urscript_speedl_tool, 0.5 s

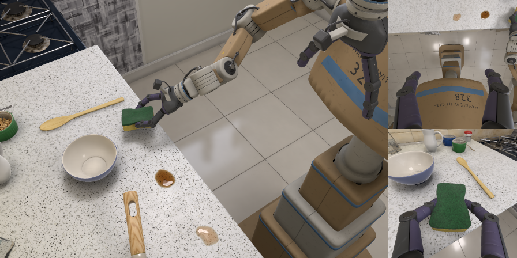R -158 835 707, -83 54 -9, -11 0 99, 43, tips 0 -32 146, 0 27 147. L 245 438 445, 0 100 0, -56 0 83, 126, tips 0 75 146, 0 -74 147. Camera 1805, 1 79 62, 100 -1 0

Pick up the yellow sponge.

speedl(in_tool([-0.042, -0.184, -0.028, -0.01, -0.29, 0.00]), a=5) # right
rq_move(198) # right
set_thumb([0.000, 0.000, 0.000]) # right
set_index([0.000, 0.000, 0.000]) # right
speedl(in_tool([0.000, -0.001, 0.000, 0.00, 0.00, 0.00]), a=5) # left
rq_move(0) # left
set_thumb([0.000, 0.000, 0.000]) # left
set_index([0.000, 0.000, 0.000]) # left
